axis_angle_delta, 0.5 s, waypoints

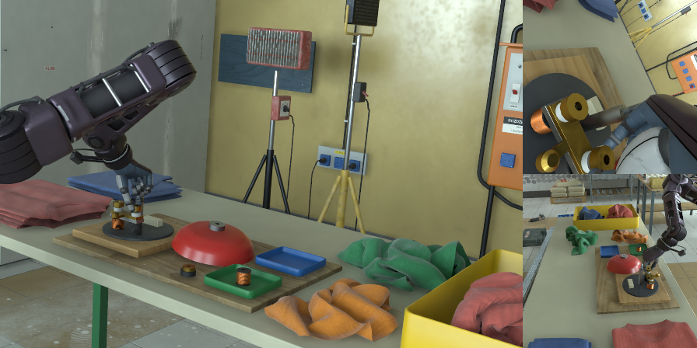R 498 -50 103, 5 -26 -96, 98 22 -1, 10, tips 13 23 104, 12 55 105, 6 37 58, -8 34 52, -17 33 47. Base. Camera -644 -1061 505, 84 51 -20, 53 -84 7

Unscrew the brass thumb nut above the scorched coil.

position: -0.2 -0.1 0.0; rotation: 0.01 0.01 1.00 55.0; gripper: 0.0; thumb: 0.1 1.4 -0.4; index: 0.3 -1.5 -0.4; middle: 0.0 0.0 -0.3; ring: 0.0 0.0 -0.2; little: 0.0 0.0 -0.2
base: 0.0 0.0 0.0
